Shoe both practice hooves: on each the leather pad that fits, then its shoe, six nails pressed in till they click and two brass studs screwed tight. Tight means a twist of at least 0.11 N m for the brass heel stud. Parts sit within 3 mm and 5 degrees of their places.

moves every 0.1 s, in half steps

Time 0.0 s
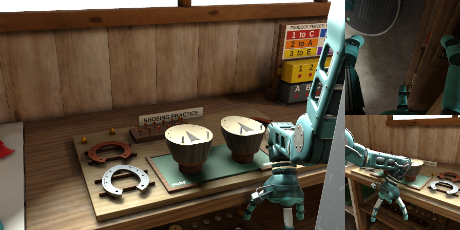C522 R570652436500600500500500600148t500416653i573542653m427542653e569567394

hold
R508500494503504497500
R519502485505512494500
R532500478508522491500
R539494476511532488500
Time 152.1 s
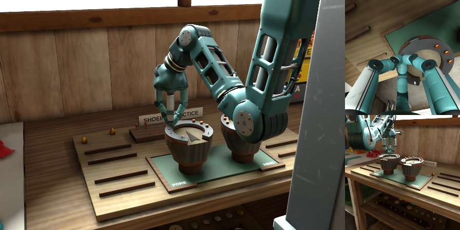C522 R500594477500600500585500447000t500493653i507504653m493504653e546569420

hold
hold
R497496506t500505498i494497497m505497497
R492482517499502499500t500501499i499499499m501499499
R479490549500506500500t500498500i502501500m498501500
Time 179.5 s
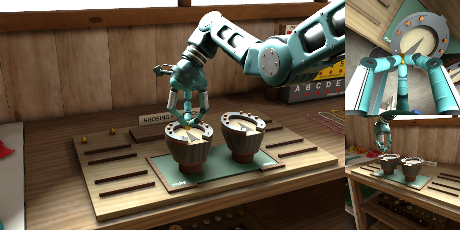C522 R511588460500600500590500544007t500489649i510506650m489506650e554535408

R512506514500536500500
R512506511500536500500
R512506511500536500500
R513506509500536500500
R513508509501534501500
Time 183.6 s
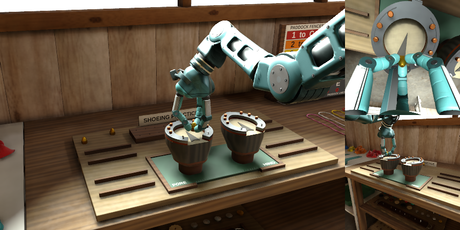C522 R515592463500600501599500514011t500486651i512507651m489506650e557541404

R485484489500464500500
R484488488499462499500
R484488488497462500500
R485490486499462501500
R487490488500462500500
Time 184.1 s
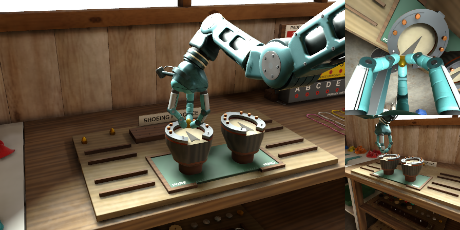C522 R511588460500600500589500545011t500486651i512507651m489506650e554535408

R485490486500462500500
R484490488500464500500
R487492488499468499500
R491492492499474499500
R494496495500482500500
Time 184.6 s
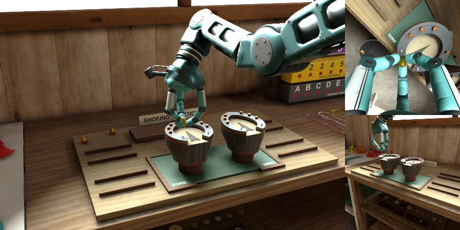C522 R508586457500600500572500569011t500485651i512507651m489506650e550530410

R497498497500490500500
hold
R500498500
hold
hold
hold
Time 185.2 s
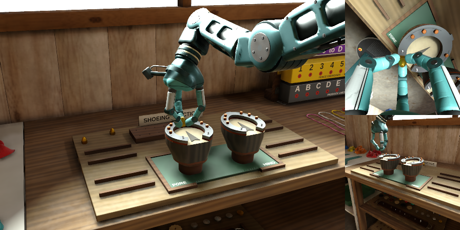C522 R507586457500600500569500572011t500486651i512507651m489506650e549528410

R500516500500498500500
R500530500500496500500
R499534499
R500528500
R500518500
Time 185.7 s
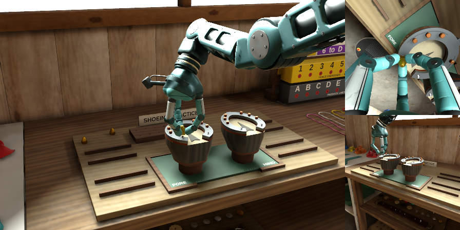C522 R507593456500600500568500574011t500486651i512507651m489506650e549527411

R500506500501500501500
hold
hold
hold
R501500501
R501502501497500500500
